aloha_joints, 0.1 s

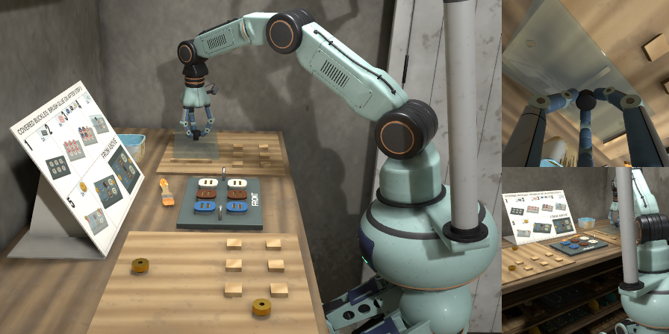R joints 37 42 60 4 67 -149, 494 -394 58, 0 -7 -100, -35 93 -6, 28, tips 0 -21 147, 19 12 147, -20 12 147. Torso joints 150. Base. Camera 361 1170 539, -3 -93 -36, -100 2 3
[0.646, 0.738, 1.045, 0.065, 1.162, -2.592, 0.20, 0.000, -0.021, 0.147, 0.019, 0.012, 0.147, -0.020, 0.012, 0.147, 0.150, 0.000, 0.000, 0.000]

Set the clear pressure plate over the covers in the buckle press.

[0.646, 0.737, 1.044, 0.066, 1.165, -2.592, 0.09, 0.000, -0.011, 0.142, 0.007, 0.005, 0.141, -0.009, 0.005, 0.141, 0.150, 0.000, 0.000, 0.000]
